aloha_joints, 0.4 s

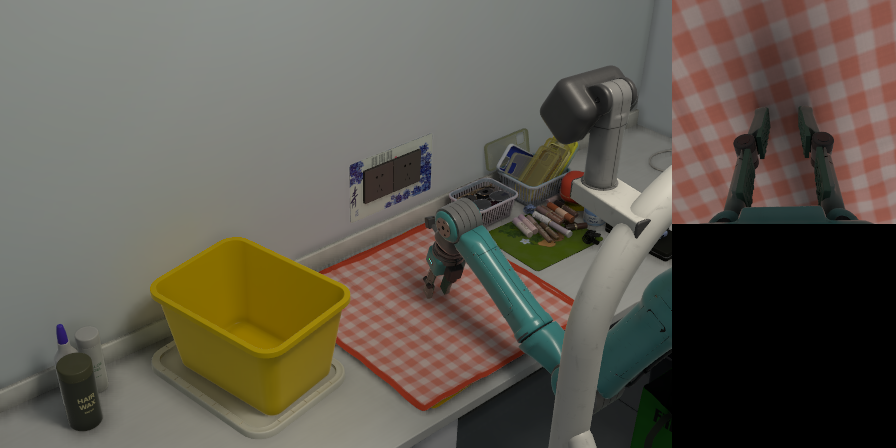R joints -9 22 101 -5 -103 14, 930 82 36, 33 -4 -94, -12 -99 0, 29. Camera -461 1032 1260, 75 -38 -53, -46 -89 -2
[-0.163, 0.379, 1.754, -0.094, -1.802, 0.245, 0.30]

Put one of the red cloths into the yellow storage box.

[-0.163, 0.374, 1.747, -0.094, -1.791, 0.246, 0.30]
